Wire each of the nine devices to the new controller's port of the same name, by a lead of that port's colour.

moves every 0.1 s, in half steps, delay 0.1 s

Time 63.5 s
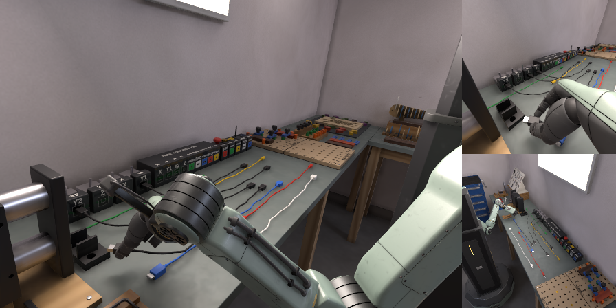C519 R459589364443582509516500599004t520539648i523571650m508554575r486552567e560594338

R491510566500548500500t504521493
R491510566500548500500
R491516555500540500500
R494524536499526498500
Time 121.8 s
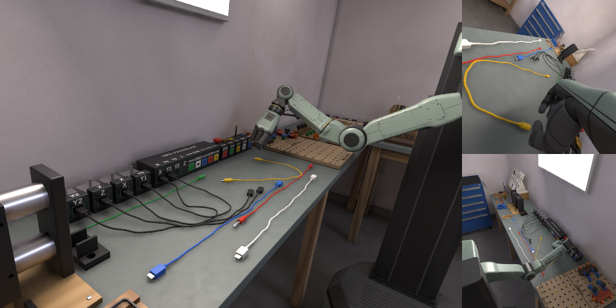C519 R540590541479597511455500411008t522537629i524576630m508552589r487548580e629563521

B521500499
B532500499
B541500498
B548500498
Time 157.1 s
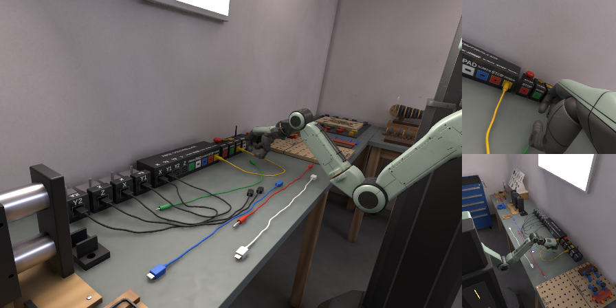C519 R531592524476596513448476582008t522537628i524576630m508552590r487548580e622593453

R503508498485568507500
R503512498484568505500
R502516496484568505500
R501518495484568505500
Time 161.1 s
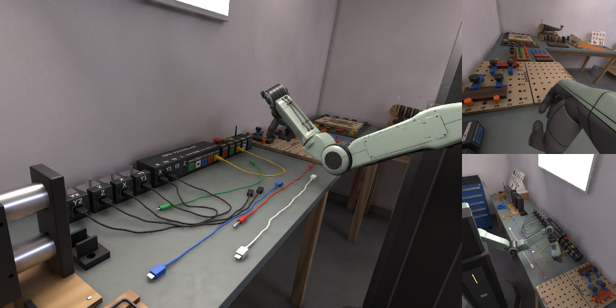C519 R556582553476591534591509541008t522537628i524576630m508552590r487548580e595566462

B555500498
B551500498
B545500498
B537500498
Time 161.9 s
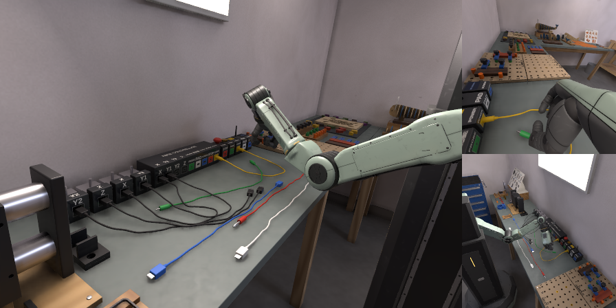C519 R537582525476591535591509540008t522537628i524576630m508552590r487548580e574567431

hold
hold
hold
R497518495
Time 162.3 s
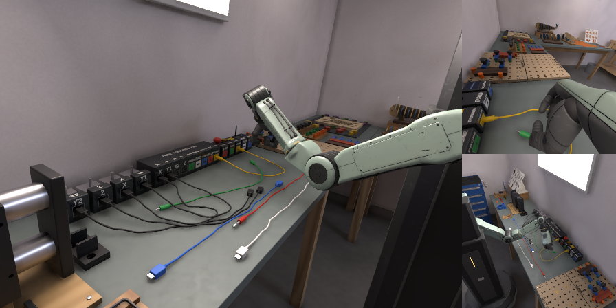C519 R538582526476591534591509540008t522537628i524576630m508552590r487548580e574567431

R496538493500498500500
R492554491
R491558489501498502500
R493552488
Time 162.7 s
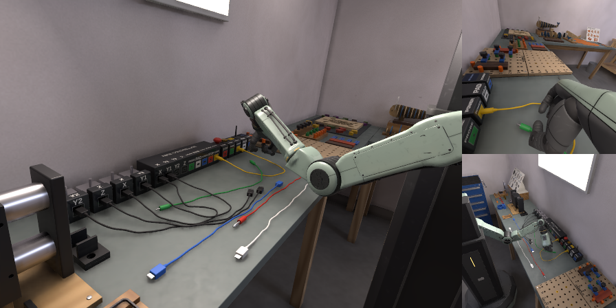C519 R536591524476591534591509541008t522537628i524576630m508552590r487548580e575569429

R493536492500498500500
R497520495
R499506498
hold
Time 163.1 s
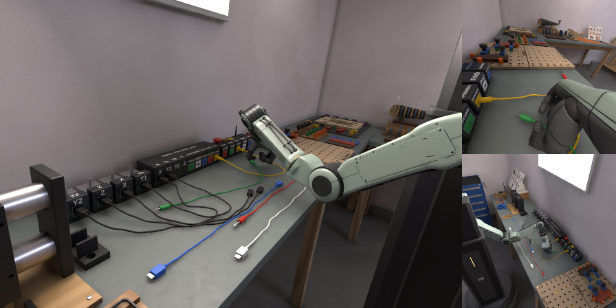C519 R535598523475591534590509542008t522537628i524576630m508552590r487548580e576573426

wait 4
R501498502
hold
hold
hold
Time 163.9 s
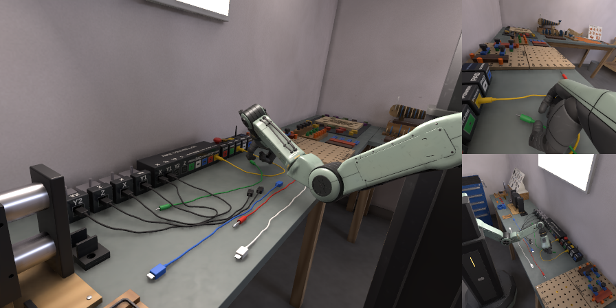C519 R535598523475591534590509542008t522537628i524576630m508552590r487548580e576573426

R497504507497500495500t500503500i500497500
R493510516494500490500t500504500i501495500
R488514523489498486500
R488518526488498484500t500502500
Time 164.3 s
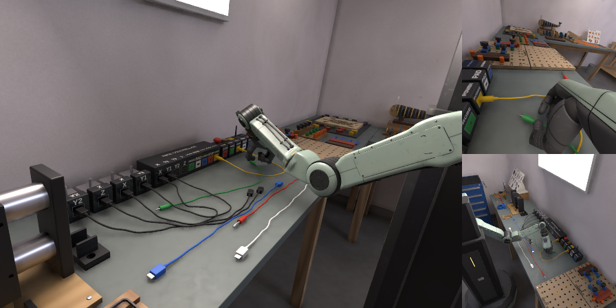C519 R534599525480593530591506542004t522539628i524573630m508552590r487548580e575570428

R493518519492500486500
R496518509496500493500t500497500
R498520504t500502498i500495498m500500498r500500499
R500520500t500501500i499500500m499500500r500500501
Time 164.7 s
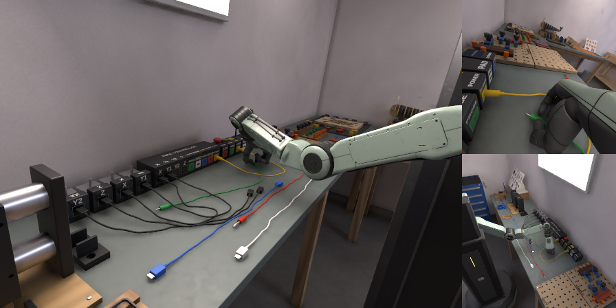C519 R533604529488596525591501542003t522539628i525571630m508552590r487548580e570560433

R500512500t500503499i500498499r500500499
Rt501506498i501495498m500500497r500500497
Rt501508497i502492497
Ri501493497m500500496r500500496
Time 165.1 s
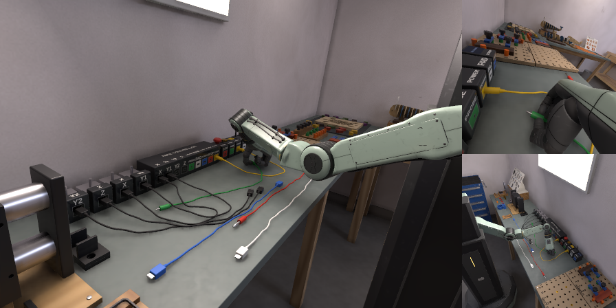C519 R533606529487596525591501542000t523542627i525569629m508552587r487548577e570560433

Ri501493497m500500496r500500497
Rt501508497m500500496r500500497
Rt501509497i502492497m500500496r500500497
Rm500500496r500501497
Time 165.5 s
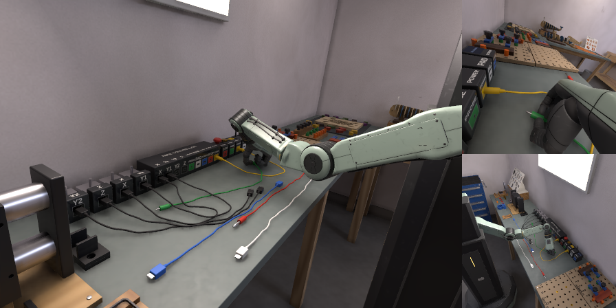C519 R533606529487596525591501542000t523542627i525568629m508552582r487548573e570560433

Ri501492496m500500496r500501497
Rm500500497r500501497
Rm500501497r500501497
R502500499
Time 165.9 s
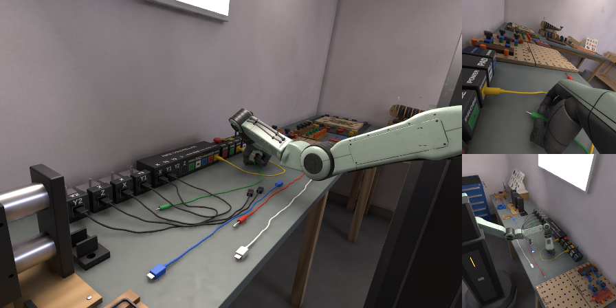C519 R533606529487596525591501542000t523542628i525568629m508553577r487550569e570560433

R502482499505500509500m500501499r500502499
R500460500510498517500
R496454505512490516500
R490462511510480508500
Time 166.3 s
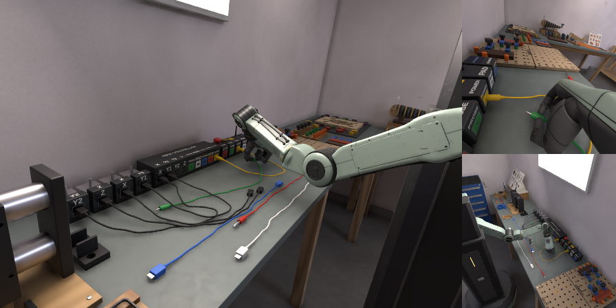C519 R532600529479593530590506544000t523542628i525568630m508554576r487552568e572564431

R486478516505468497500
R485490518503460486500
R484498519501458483500
R481498519501458483500
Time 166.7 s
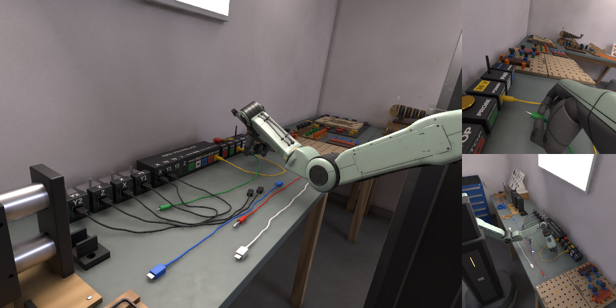C519 R529596532476593527576500565000t523542628i525568630m508554576r487552568e575568430

R481500519500462484500
R482504516500470488500
R476508519501482495500
R469514521
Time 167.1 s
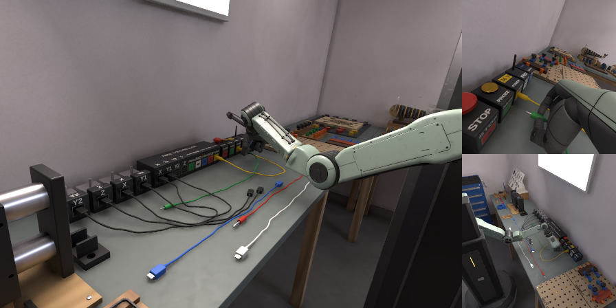C519 R525597536481596521556494583000t523542628i525568630m508554576r487552568e575566432

R467514522
R471514518
R485508509
hold
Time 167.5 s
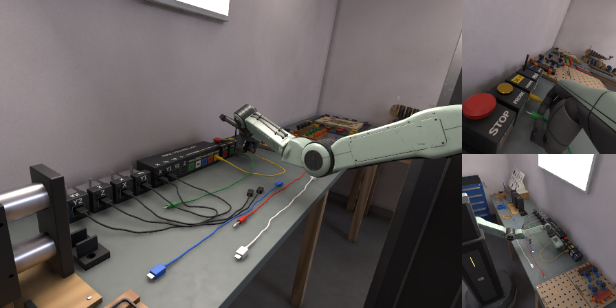C519 R518600541481596520555493583000t523542628i525568630m508554576r487552568e571559435

hold
R500498500
R500500500
hold
R496500498500502500500
R492500498501504502500
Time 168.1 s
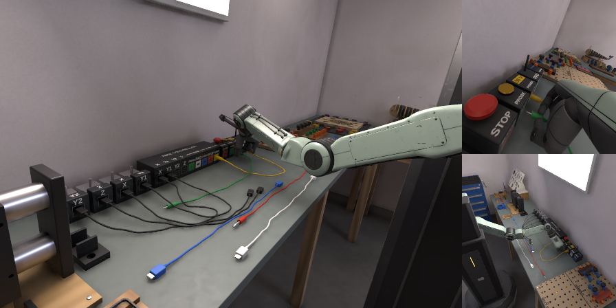C519 R518600541480596521555493583000t523542628i525568630m508554576r487552568e571558435

R493500500
hold
hold
hold
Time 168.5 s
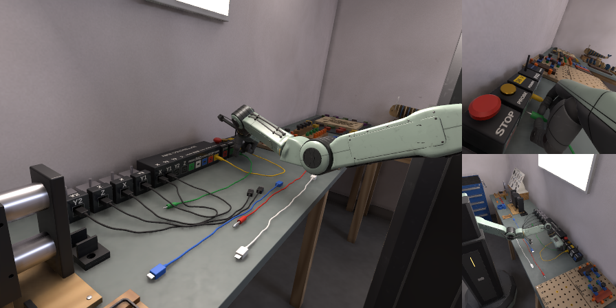C519 R517600541480596522557493582000t523542628i525568630m508554576r487552568e570557435

R497498502501500502500
R493498504
R491498505
R491498505
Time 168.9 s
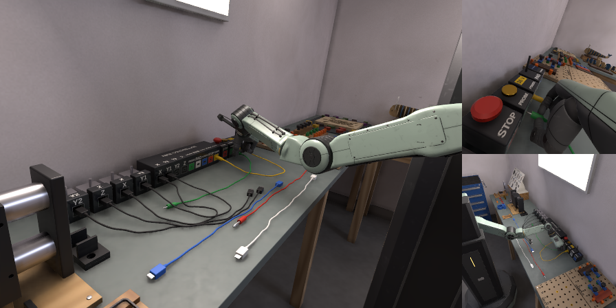C519 R516600541479595522557493582000t522542628i525568630m508554576r487552568e570557436

R492500502
hold
hold
R492500502501502502500t502511495i502489494
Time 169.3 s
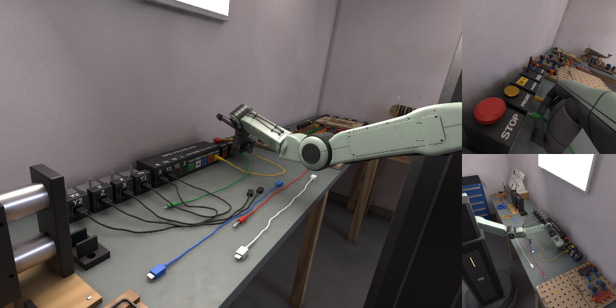C519 R515600542479595522557493582000t522542628i525568630m508554576r487552568e569555436

R485500507501504502500t503519490i504482489m500500501
R484500508501504502500t504523487i505479486
R482498509501504502500t505524487i505477485
R478498511503504501500m500500499
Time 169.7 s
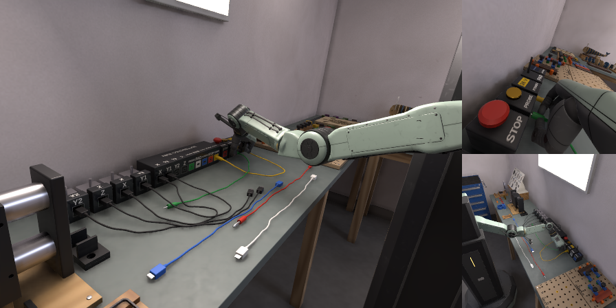C519 R514600543479595523559494580000t521543627i525568630m508554577r487552568e567552437

R478500511503504501500
R482500509501502502500t506524486
hold
hold
